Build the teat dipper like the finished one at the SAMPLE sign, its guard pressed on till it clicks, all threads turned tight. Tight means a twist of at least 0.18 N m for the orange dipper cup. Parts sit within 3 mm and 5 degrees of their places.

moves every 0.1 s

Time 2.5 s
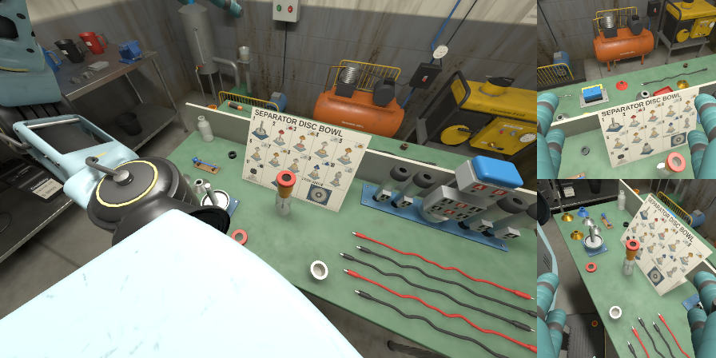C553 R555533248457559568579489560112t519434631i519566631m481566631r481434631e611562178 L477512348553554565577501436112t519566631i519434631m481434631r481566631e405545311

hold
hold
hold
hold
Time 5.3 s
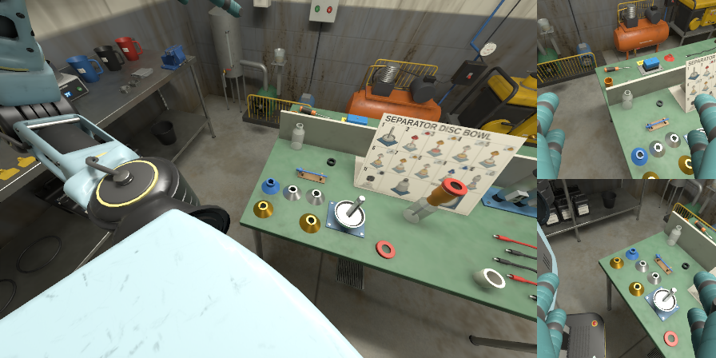C553 R555532248457559568579489560112t519434631i519566631m481566631r481434631e614561178 L477512348554554565577500436112t519566631i519434631m481434631r481566631e408545311

B466540496
B469537496
B472533497
B476528497
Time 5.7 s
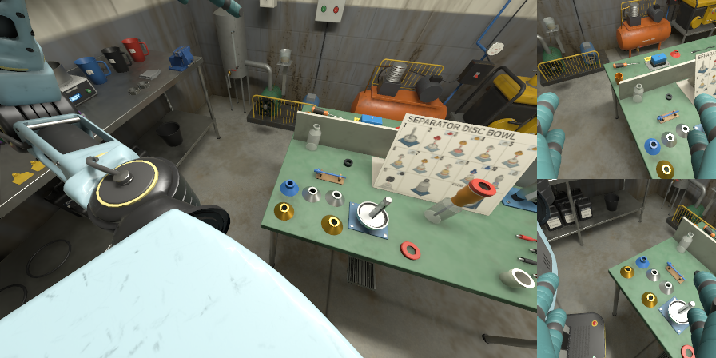C553 R555532248457559568579489560112t519434631i519566631m481566631r481434631e613561178 L477512348554554565577500436112t519566631i519434631m481434631r481566631e407545311

B480523498
B484519498
B488514498
B492509499
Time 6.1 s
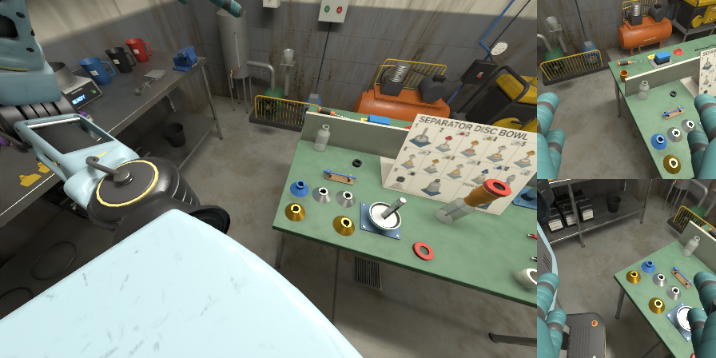C553 R556532248457559568579489560112t519434631i519566631m481566631r481434631e612561178 L477512348554554565577500436112t519566631i519434631m481434631r481566631e406545311

hold
B500503498
B500507495
B500514491
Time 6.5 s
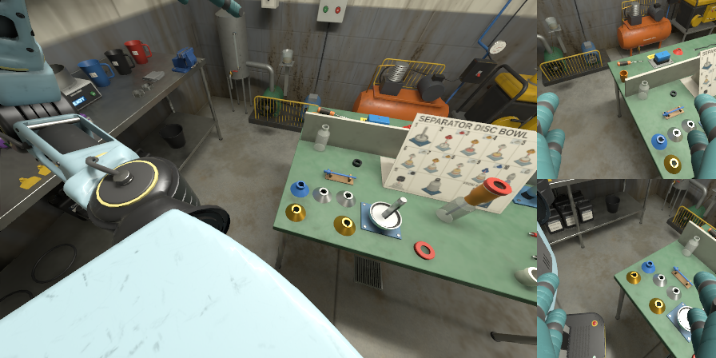C553 R555533248457559568579489560112t519434631i519566631m481566631r481434631e610561179 L477511348553554565577501436112t519566631i519434631m481434631r481566631e404545312

B500520487
B499526483
B499531479
B500536475
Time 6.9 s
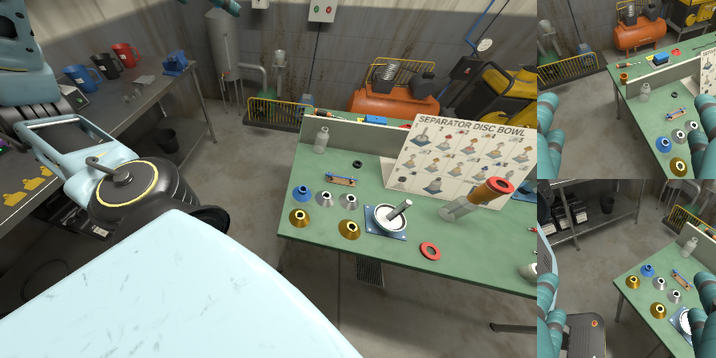C553 R555532248457559568579489560112t519434631i519566631m481566631r481434631e611561179 L476512348553554565577501436112t519566631i519434631m481434631r481566631e404545311

B500540472
B500545470
B500549467
B500553464
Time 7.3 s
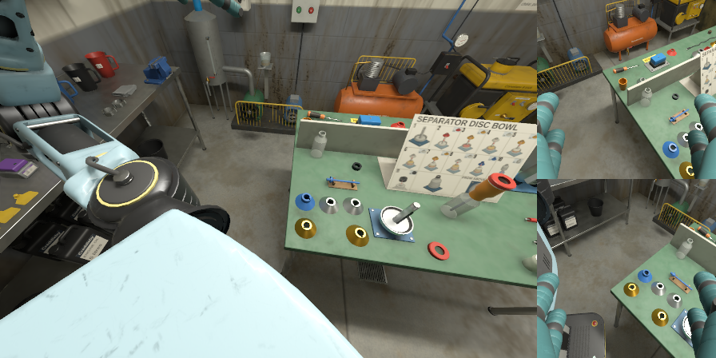C553 R555533248457559568579489560112t519434631i519566631m481566631r481434631e613561179 L477511348553554565577501436112t519566631i519434631m481434631r481566631e405545308

B500556462
B500559460
B500561459
B500563458
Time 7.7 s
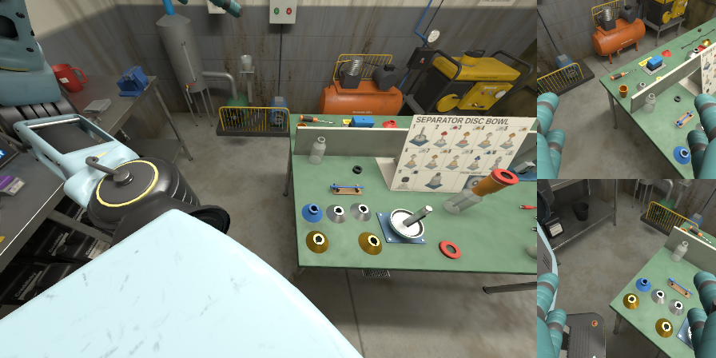C553 R555532248457559568579489560112t519434631i519566631m481566631r481434631e614561178 L477512348553554565577501436112t519566631i519434631m481434631r481566631e406545308

B501564457
B501564456
B501564456
B500564457
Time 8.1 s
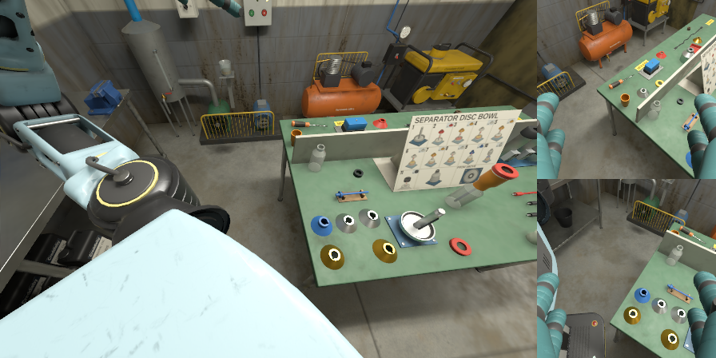C553 R555532248457559568579489560112t519434631i519566631m481566631r481434631e614561178 L477512348554554565577501436112t519566631i519434631m481434631r481566631e406545307

B500563458
B500562459
B501559460
B501556461
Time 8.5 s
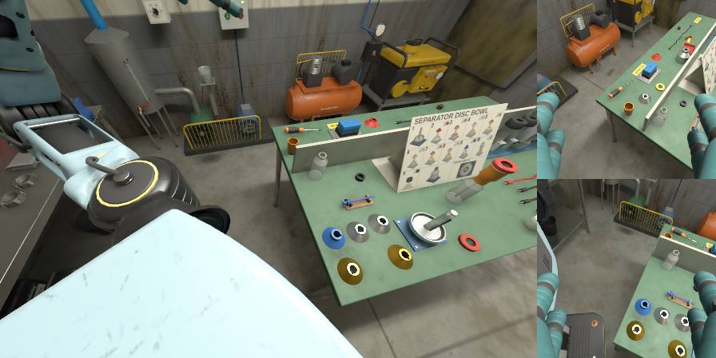C553 R555532248457559568579489560112t519434631i519566631m481566631r481434631e614561178 L477512348554554565577500436112t519566631i519434631m481434631r481566631e406545308

B500553464
B500550466
B500546469
B500542472
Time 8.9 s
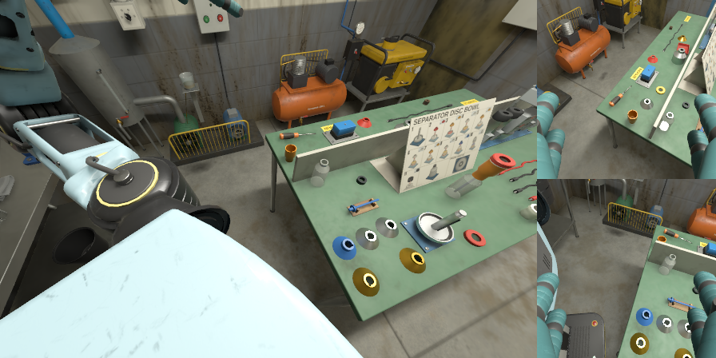C553 R555532248457559568579489560112t519434631i519566631m481566631r481434631e613561178 L477512348554554565577500436112t519566631i519434631m481434631r481566631e406545308

B499537476
B499531479
B500526482
B500520486
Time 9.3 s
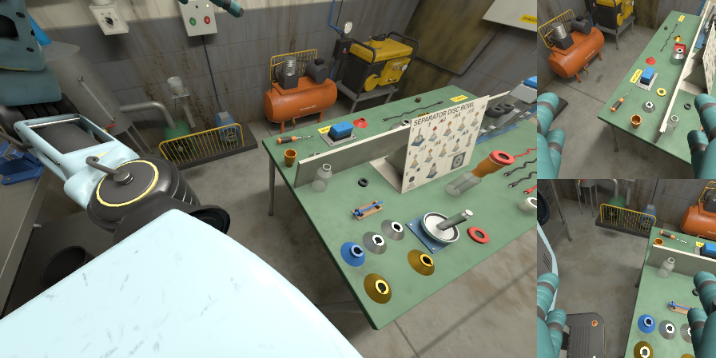C554 R556532248457559568579489560112t519434631i519566631m481566631r481434631e612561178 L477512348554554565577500436112t519566631i519434631m481434631r481566631e406545310

B500515490
B500509494
B500504497
B503506499
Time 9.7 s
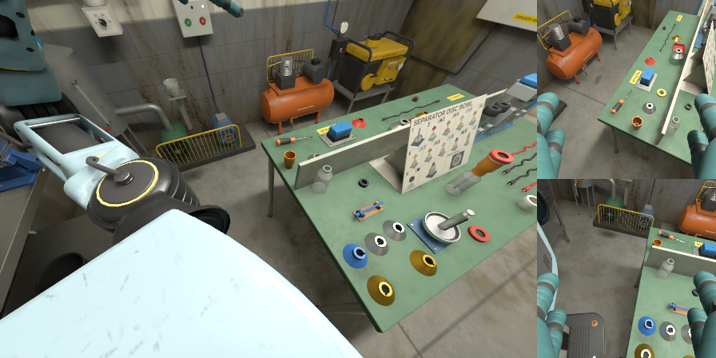C553 R555532248457559568579489560112t519434631i519566631m481566631r481434631e611561178 L477512348554554565577500436112t519566631i519434631m481434631r481566631e405545311

B509515498
B516525496
B522534495
B527542494
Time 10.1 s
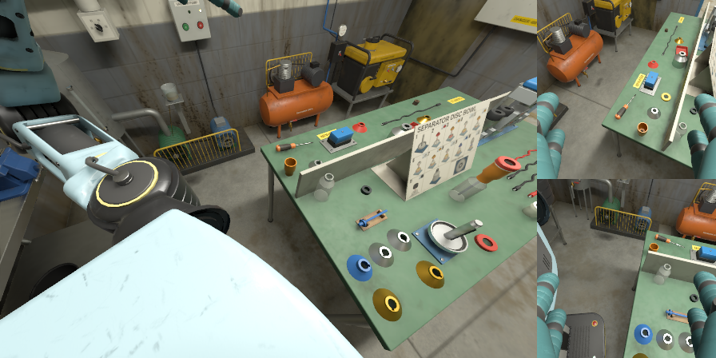C553 R555533248457559568579489560112t519434631i519566631m481566631r481434631e611561178 L476511348553554565577501436112t519566631i519434631m481434631r481566631e404545310

B531548493
B534551492
B535553492
B535553492
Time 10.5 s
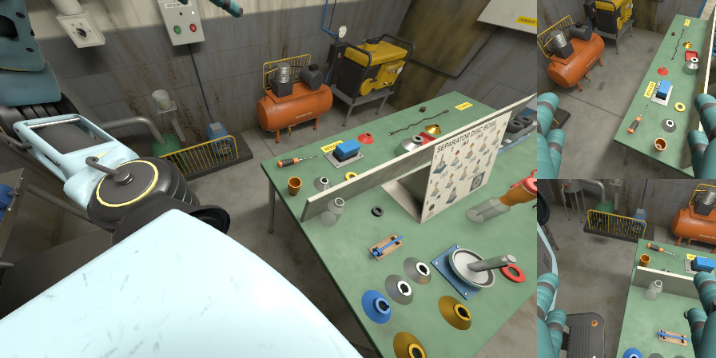C553 R555532248457559568579489560112t519434631i519566631m481566631r481434631e611561175 L477512348553554565577501436112t519566631i519434631m481434631r481566631e405545307

B533551493
B531547493
B527542494
B523535495
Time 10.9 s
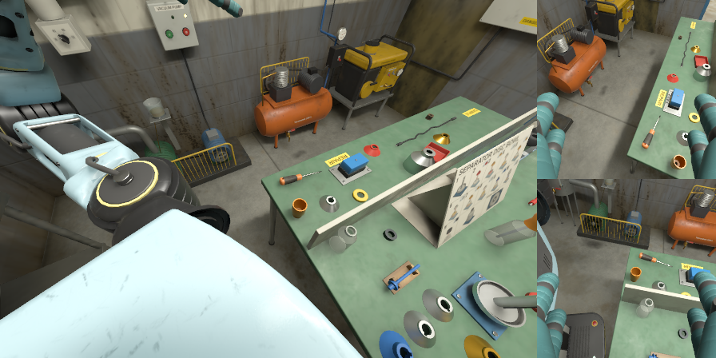C554 R555532248457560568579489560112t519434631i519566631m481566631r481434631e611561177 L476512348554555564577500436112t519566631i519434631m481434631r481566631e405545310

B517527496
B511517497
B505507499
hold
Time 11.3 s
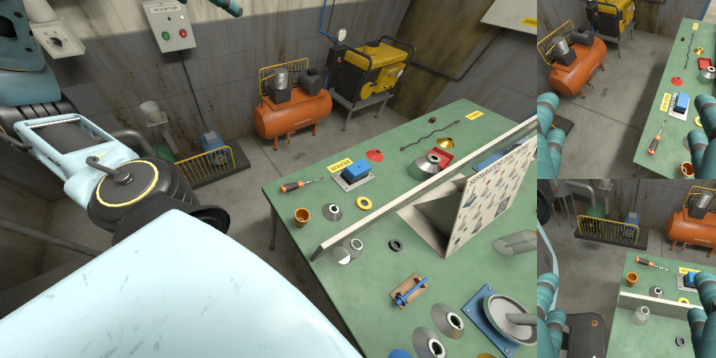C554 R555532247457560568579489560112t519434631i519566631m481566631r481434631e611561176 L477512347554555564577500436112t519566631i519434631m481434631r481566631e405545310

hold
hold
hold
hold
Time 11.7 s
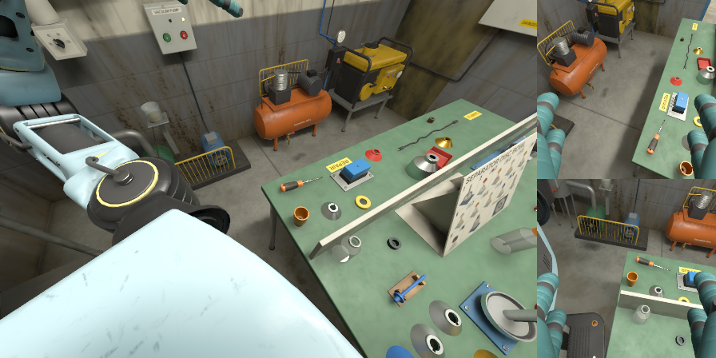C553 R555532248457559568579489560112t519434631i519566631m481566631r481434631e611561179 L477512348553554565577501436112t519566631i519434631m481434631r481566631e405545311

hold
hold
hold
R507514498498501501500t500504500i500496500m500496500r500504500
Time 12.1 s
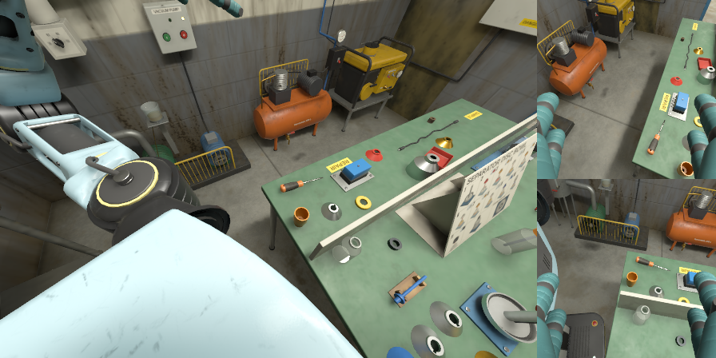C553 R555533248457559568579489560112t519434631i519566631m481566631r481434631e611561179 L477512348554554565577501436112t519566631i519434631m481434631r481566631e405545311

R516530500495504502500t500512500i500488500m500488500r500512500
R525547502486511506500t500512500
R531558503477518509500t500511500i500489500m500489500r500511500
R533565503470525512500t500511499i500490499m500490499r500510499
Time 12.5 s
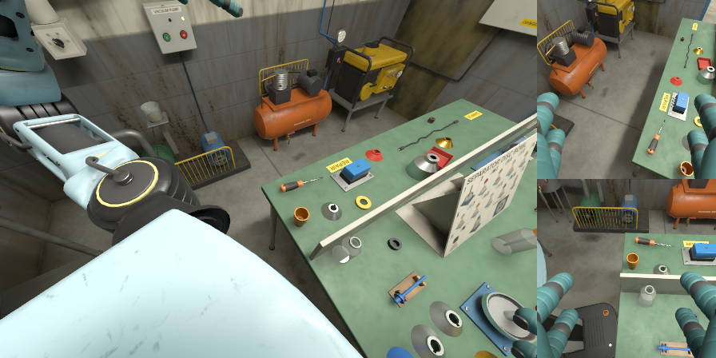C553 R564549249460568562587506549089t519448631i519553631m481553631r481447631e607568170 L477512348554554565577501436112t519566631i519434631m481434631r481566631e405545311

R533568502466531512500t500511500i500489500m500489500r500511500
R531569502465535511500t500511500i500489500m500489500r500511500
R529570502465537509500t500512500i500488500m500488500r500512500
R526571502467539507500t500512500i500489500m500489500r500511500
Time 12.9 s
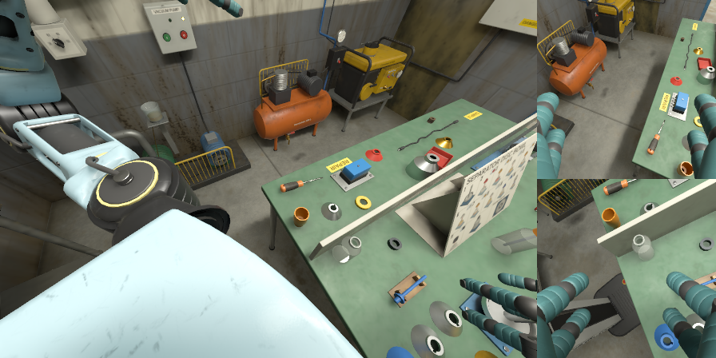C553 R575573250471585544595530505062t519462631i519540631m481540631r481460631e605568164 L477512348554554565577501436112t519566631i519434631m481434631r481566631e405545311

R524573502468541504500t500512500i500489500m500489500r500511500
R521573502470543501500t500512500i500488500m500488500r500512500
R519574502472544499500t500510500i500488500m500488500r500512500
R517574502474544496500t500505500i500489500m500489500r500511500
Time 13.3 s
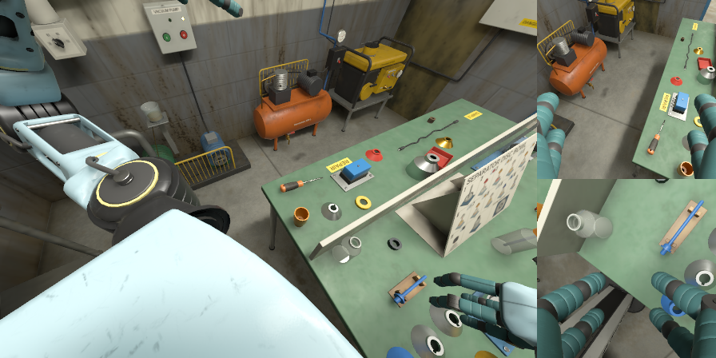C553 R582599251484596523582525449036t519476631i519528631m481528631r481472631e605572168 L477512348553554565577501436112t519566631i519434631m481434631r481566631e405545311

R515575502476544494500t500503500i500494500m500494500r500506500
R513573502480539492500t500504499i500495499m500495499r500505499
R510570501484533492500t500511497i500485495m500485495r500515495
R507560500490522493500t500501500i500499500m500499500r500501500
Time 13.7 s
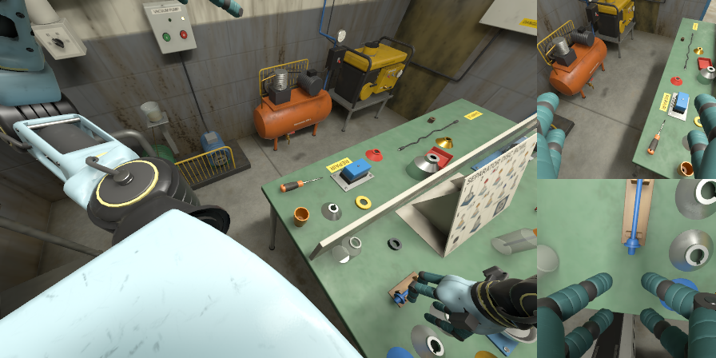C553 R587624251497600503553505416018t519483630i519517630m481517630r481483630e604581175 L477512348553554565577501436112t519566631i519434631m481434631r481566631e405545311

R505546500494513495500t500497501
R503528500
hold
hold
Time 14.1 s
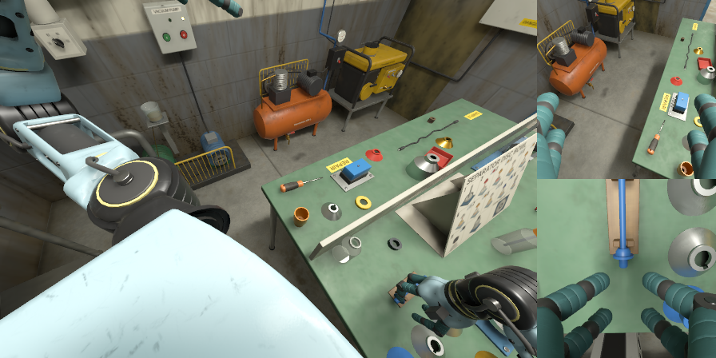C553 R588633252500600500547500412027t519478631i519522631m481522631r481478631e602585177 L477512348554554565577501436112t519566631i519434631m481434631r481566631e405545311

R500501499
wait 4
R500499498
hold
hold
hold
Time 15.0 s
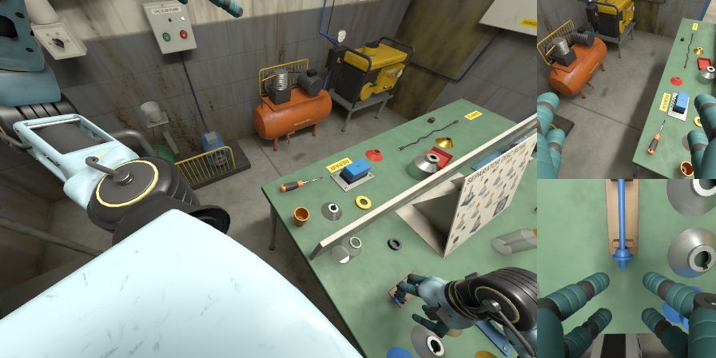C553 R588633251500600500547500412028t519478631i519522631m481522631r481478631e602585176 L477512348554554565577501436112t519566631i519434631m481434631r481566631e405545311

R497510499
R495521499
R493531499
R493534499
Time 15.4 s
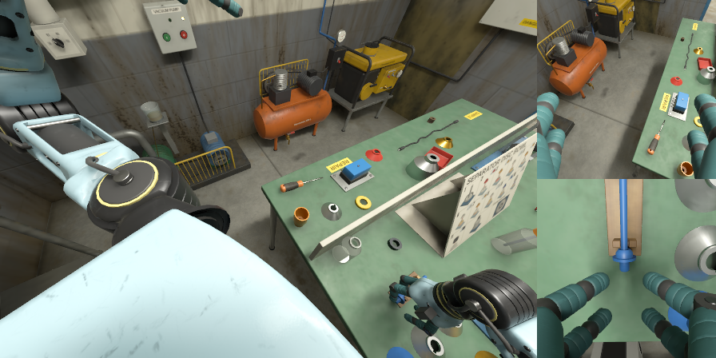C553 R587640251500600500547500412028t519478631i519522631m481522631r481478631e601587176 L477512348553554565577501436112t519566631i519434631m481434631r481566631e405545311

R495533498501500500500
R497528498
R499522498
R499516499
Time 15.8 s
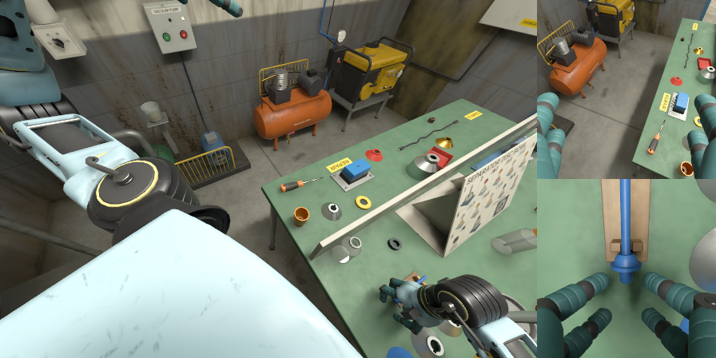C553 R586649251500600500547500412028t519478631i519522631m481522631r481478631e599590176 L477512348554554565577501436112t519566631i519434631m481434631r481566631e405545311

R499510499
hold
hold
R500500499
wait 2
Rt500505500i500495500m500495500r500505500 Lt500490500i500510500m500510500r500490500
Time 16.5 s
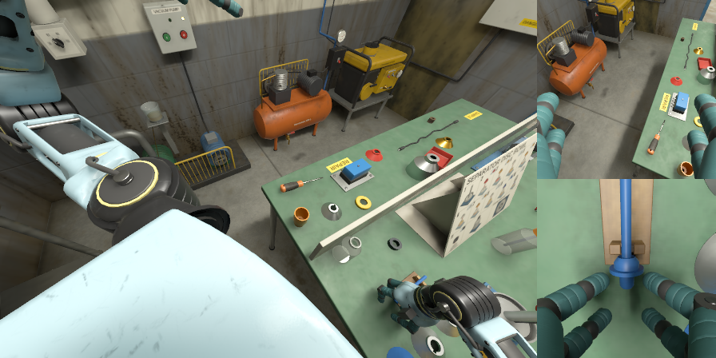C553 R586652251500600500547500412028t519478631i519522631m481522631r481478631e598590176 L477512348554554565577501436112t519566631i519434631m481434631r481566631e405545311

Lt500496501i500506502m500506502r500494502
Rt500505500i500494500m500494500r500506500 Lt500497500i500504500m500504500r500496500
Rt500505500i500494500m500494500r500506500 Lt500496499i500503499m500503499r500497499
Rt500505500i500495500m500495500r500505500 Lt500497499i500502499m500502499r500498499
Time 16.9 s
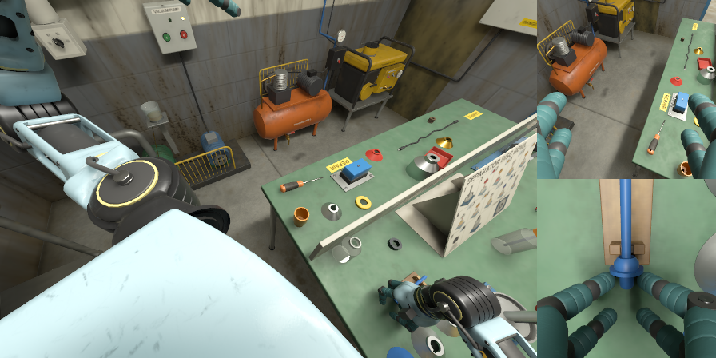C553 R586652251500600500547500412016t519484631i519516631m481516631r481484631e598590176 L477512348554554565577501436104t519560632i519440632m481440632r481560632e405545311

Rt500505500i500494500m500494500r500506500 Lt500496499i500503499m500503499r500497499
Rt500505500i500494500m500494500r500506500 Lt500497501i500505501m500505501r500495501
Rt500501500i500499500m500494500r500505500 Lt500491502i500513502m500513502r500487502
Rm500494500r500506500 Lt500499500i500501500m500501500r500499500
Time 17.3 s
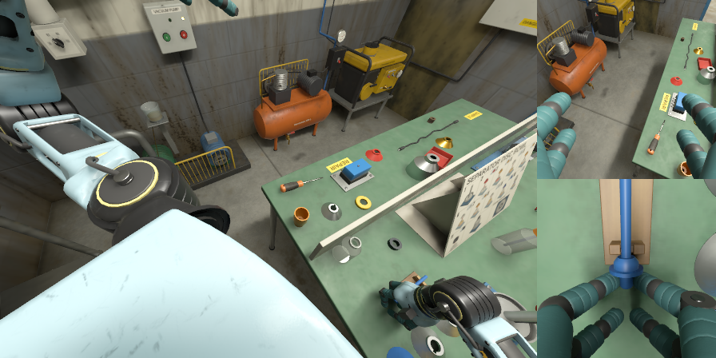C553 R586652251500600500547500412009t519487632i519513632m481510631r481490631e598590176 L477512348554554565577501436092t519554632i519446632m481446632r481554632e405545311

Rm500495500r500506500 Lt500502499
Rt500507497i500490496m500494497r500506497
Rt500511495i500483493m500489493r500511493
Rt500514494i500479490m500484490r500516490
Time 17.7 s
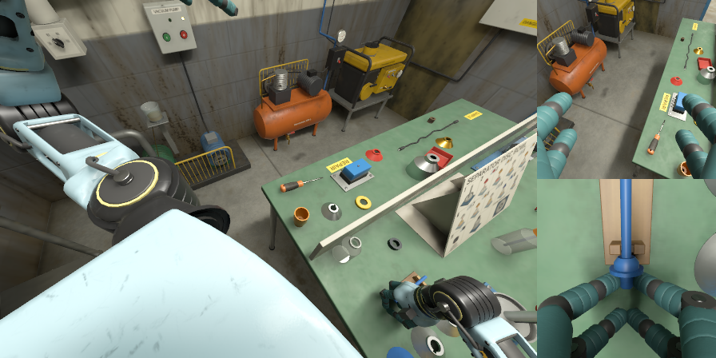C553 R586652251500600500547500412008t519488631i519512631m481506631r481494631e598590176 L477512348554554565577501436095t519556631i519445631m481445631r481555631e405545311

hold
R500497499t500512495r500514492 L505505501495497497500
R500491499 L515514507487491493500
R499479499501501501500 L527526513477484488500
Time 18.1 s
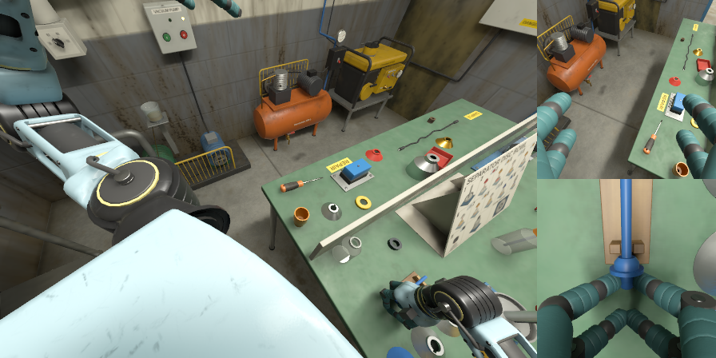C553 R586651251500600500547500412007t519489631i519512631m481505630r481494630e599590176 L478513349553556563579495439095t519556631i519445631m481445631r481555631e405545312

R499463501502502503500 L537538517468477484500
R498449502504506509500 L543547518464471482500
R497441504508512517500 L545553515462467482500
R496439506511517524500 L545557510463464483500
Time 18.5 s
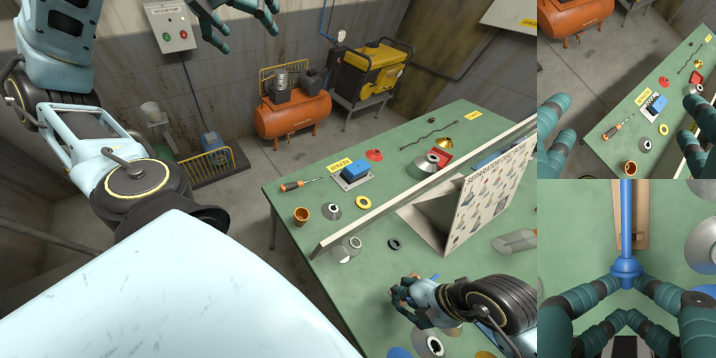C553 R585638252494600504543506410007t519489631i519512631m481505630r481494630e601586174 L490526354548569555588464468095t519556631i519445631m481445631r481555631e412543320

R495441507512520529500 L543560505464463485500
R494444508511521532500e500490482 L541561500466461487500
R494445510510521533500e498494486 L538563496468460489500
R493447512509520535500 L536564492470459491500
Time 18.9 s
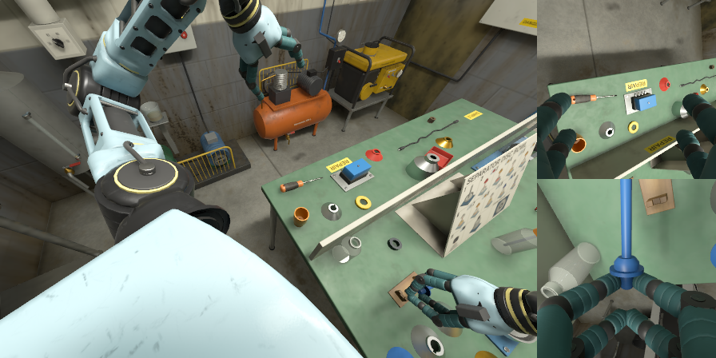C553 R583619255466591521516528405007t519489631i519512631m481505630r481494630e601581167 L504547356539582542581448526095t519556631i519445631m481445631r481555631e422548331

R491448514507519536500 L533565487471458493500
R489450515506517537500 L530565482473457494500
R488451517504516538500 L528565478475456496500
R486453520503514538500 L525564474477456497500e528523511
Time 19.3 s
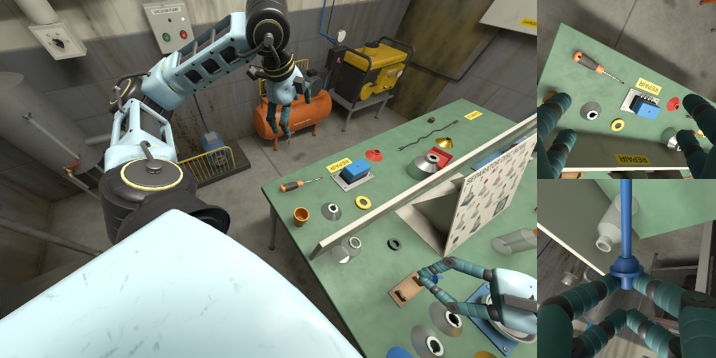C553 R578599261436566540478535409007t519489631i519512631m481505630r481494630e600582166 L517573351527592527545463581095t519556631i519445631m481445631r481555631e433556337

R484455522502512539500 L522564470479456499500
R482459526501510540500 L519563465481456500500
R479465530500509541500 L516562462483456501500
R476475535500507539500 L513560458484455502500
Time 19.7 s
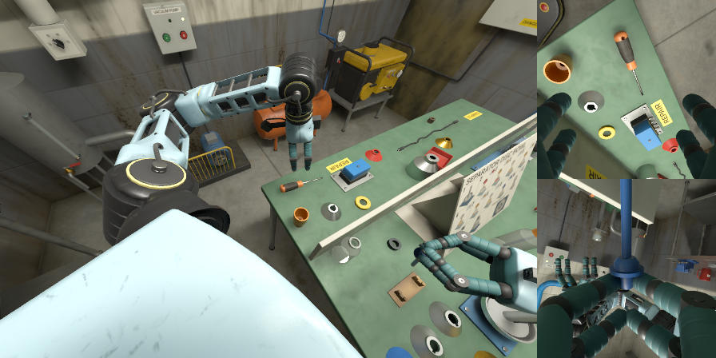C553 R572584270419532550454520413007t519489631i519512631m481505630r481494630e598588171 L524595340516597516497484599095t519556631i519445631m481445631r481555631e442565339

R473488539500505535500 L510558455485455503500
R473502537500503528500 L507554452487456504500
R477513531499501518500 L505550450489458505500
R483515521499501510500 L503543453491462505500
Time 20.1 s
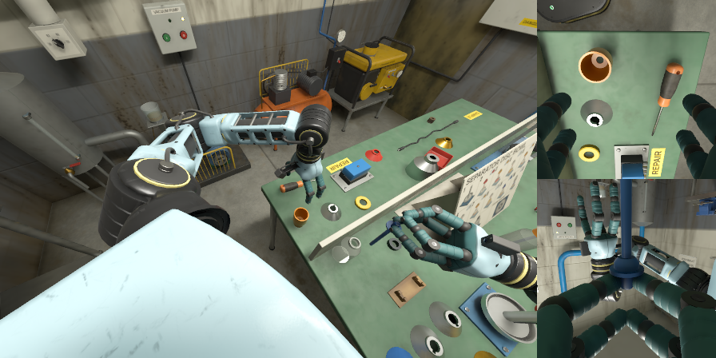C554 R564582282415503553447502415007t519489631i519512631m481505630r481494630e593598181 L526615324505600506448497586095t519556631i519445631m481445631r481555631e451576338

R490511511 L501534460493469504500
R496505503 L499523471495478503500
hold
L499504493
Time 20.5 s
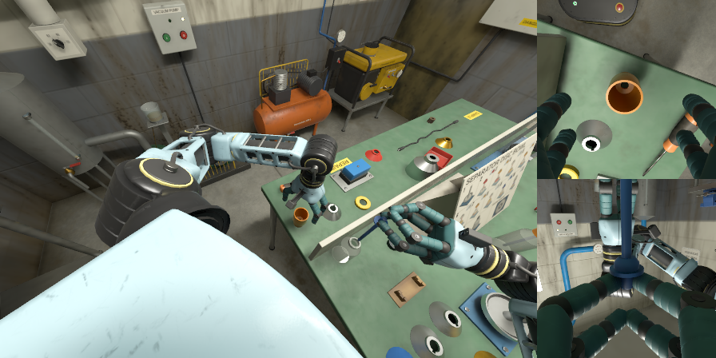C553 R562585286415500553447500415007t519489631i519512631m481505630r481494630e591600183 L526624313500600500426500567095t519556631i519445631m481445631r481555631e455583335

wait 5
L499499499
hold
L499499499
hold
hold
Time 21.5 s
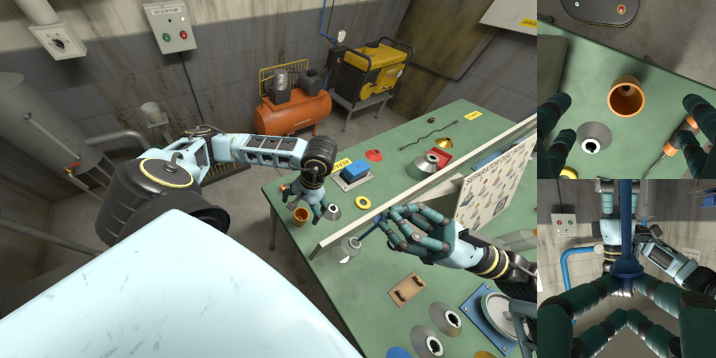C553 R562585286416500554446500416007t519489631i519512631m481505630r481494630e591600183 L527624313500600500425500566095t519556631i519445631m481445631r481555631e455583335

R499506499
R498512499501500501500
R498517500
R498520500
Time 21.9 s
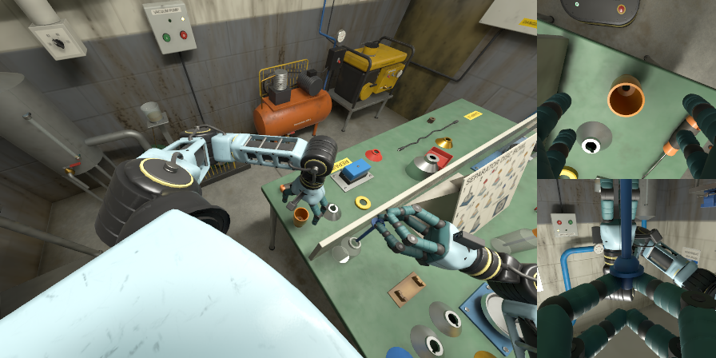C553 R562588286416499554446500416007t519489631i519512631m481505630r481494630e590601183 L526624313500600500425500566095t519556631i519445631m481445631r481555631e455583335

R499523499
R499528499
R500538499
R499547499
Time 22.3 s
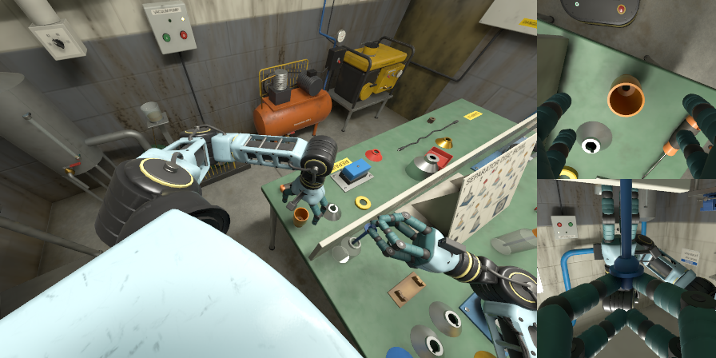C553 R562598286416499554446500416007t519489631i519512631m481505630r481494630e588603182 L527624313500600500425500566095t519556631i519445631m481445631r481555631e455583335

R499550499
R499547499
R499536499
R499525499
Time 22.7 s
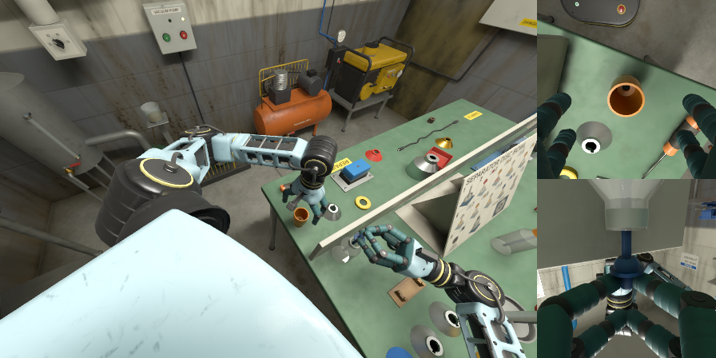C553 R562614286416499553447500415007t519489631i519512631m481505630r481494630e584606184 L527624313500600500425500566095t519556631i519445631m481445631r481555631e455583335

R499517499
R499513499
R499510499
R499507499
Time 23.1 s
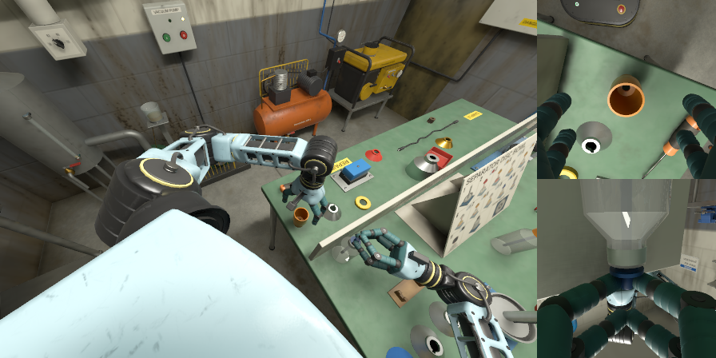C553 R562619286416499553447500416007t519489631i519512631m481505630r481494630e583607185 L527624313500600500425500566095t519556631i519445631m481445631r481555631e455583335

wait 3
Rt500508497i500484493m500489495r500511495
Rt500503499i500494498m500496498r500504498
Rt500499500i500501500m500501500r500499500
Rt500497500i500503500m500503500r500497500
Rt500495500i500505500m500505500r500495500
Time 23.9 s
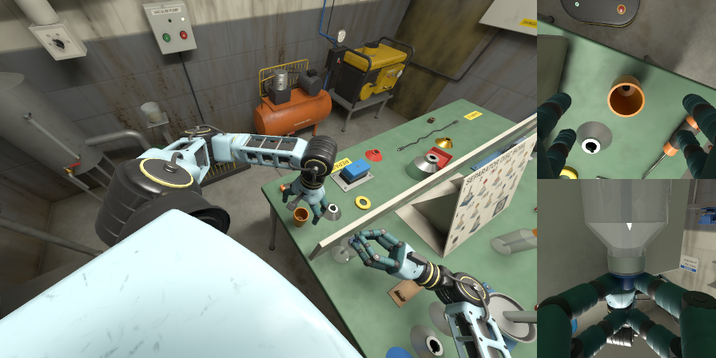C553 R562620286416499554446500416010t518487631i519514632m481507630r481492630e583607185 L527624313500600500425500566095t519556631i519445631m481445631r481555631e455583335

Rt500482500i500516499m500519501r500482501
Rt500473500i500527499m500530501r500470501
Rt500468500i500531499m500537501r500464501
Rt500479500r500472500
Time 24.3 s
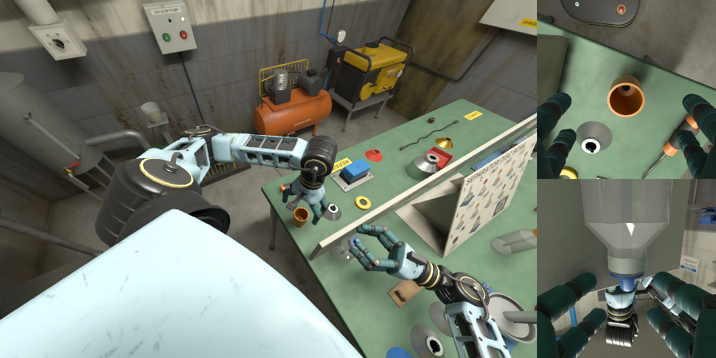C553 R561620286416499554446500416056t518464631i519536631m481532632r481468632e583607185 L527624313500600500425500566095t519556631i519445631m481445631r481555631e455583335

Rt500486499
Rt500488499
Rt500489499
Rt500489499
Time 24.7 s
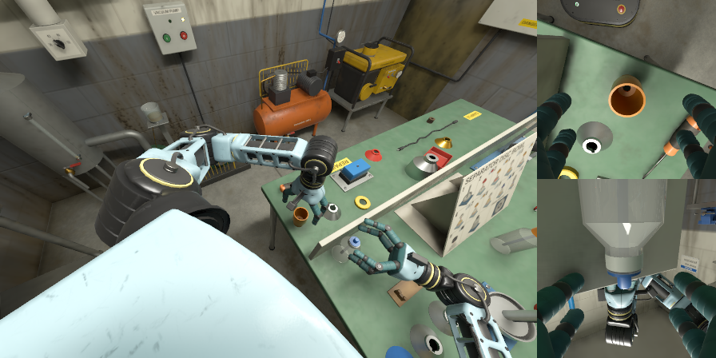C553 R562620286416499554446500416077t518456631i519549631m481548631r481451631e583607185 L527624313500600500425500566095t519556631i519445631m481445631r481555631e455583336

Rt500488499
Rt500487499
hold
Rt500487499
Rt500487498
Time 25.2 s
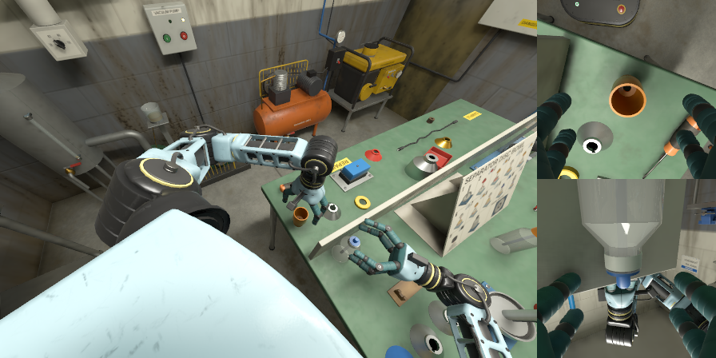C553 R562620286416500554446500416080t518453632i519549631m481548631r481451631e583607185 L527624313500600500425500566095t519556631i519445631m481445631r481555631e455583336

R498499504
R500496503
R503493501t500488498
R508486497
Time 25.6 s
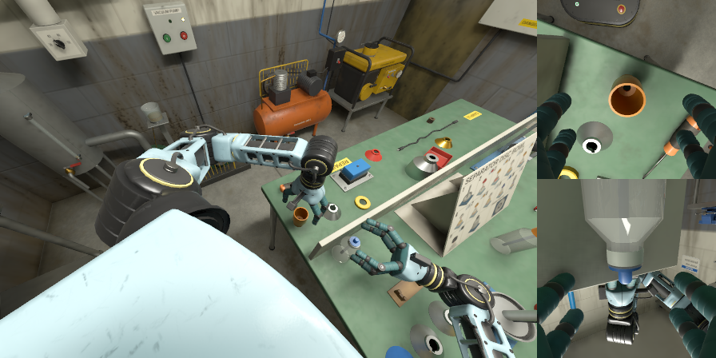C553 R563619285416500554446499416086t519446631i519549631m481548631r481451631e583607184 L527624313500600500425500566095t519556631i519445631m481445631r481555631e455583336

R512483492499500498500
R511489486495505494500t500497499
R508499482490510490500t500507501e507490465
R504510480486515486500t500510502 Le500497503
